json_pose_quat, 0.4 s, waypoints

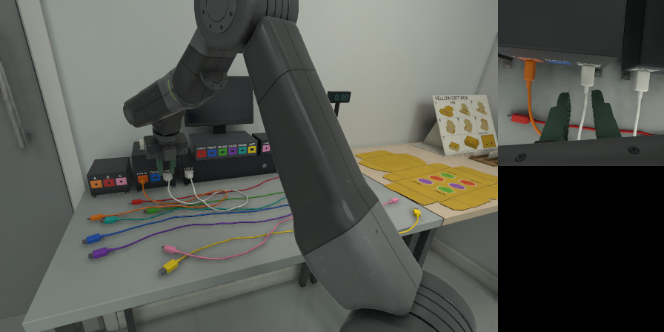R 683 246 878, 35 8 -93, 20 -98 0, 23. Base. Camera -60 241 1195, 87 -31 -39, -32 -95 3
{"arm": {"position": [0.683, 0.246, 0.878], "rotation": [0.020, -0.978, -0.100, -0.183], "gripper": 0.023}, "base": [0.000, 0.000, 0.000]}

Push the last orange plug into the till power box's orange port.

{"arm": {"position": [0.644, 0.306, 0.879], "rotation": [0.057, -0.931, -0.319, -0.170], "gripper": 0.026}}
